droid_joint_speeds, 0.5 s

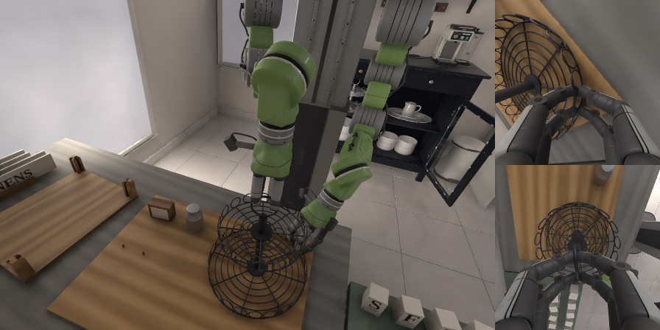R joints -23 21 69 20 56 -142 -111, 570 7 252, 0 1 -100, -99 -16 0, 0, tips 19 -10 142, 18 5 141, -18 9 143, -18 -7 141. L joints -6 -28 49 76 42 -92 -10, 479 91 34, 31 -29 -91, -66 62 -42, 0, tips 18 8 145, 18 -6 146, -18 -6 146, -18 8 146. Torso joints 738. Base. Camera 946 89 614, -77 -26 -59, -36 93 6

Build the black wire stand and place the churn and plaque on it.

[0.00, 0.01, 0.13, -0.21, -0.09, 0.12, 1.88, 1.00, 0.000, 0.000, 0.004, 0.000, 0.000, 0.004, 0.000, 0.004, 0.005, 0.000, 0.000, 0.002, 0.00, -0.01, 0.02, 0.00, 0.01, -0.02, 0.01, 1.00, 0.000, 0.000, 0.000, 0.000, 0.000, 0.000, 0.000, 0.000, 0.000, 0.000, 0.000, 0.000, -0.007, 0.000, 0.000, 0.000]
